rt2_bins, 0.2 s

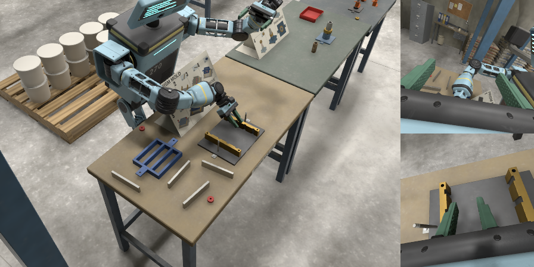R 577 24 951, 72 2 -69, 2 -100 0, 34. L 493 195 1413, 0 -100 -7, -99 -1 15, 110. Base. Camera 1203 -1174 2278, -40 56 -73, 80 59 1

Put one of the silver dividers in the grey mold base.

0 136 90 130 128 128 133 176 128 128 128 128 128 128 0 128 128 128
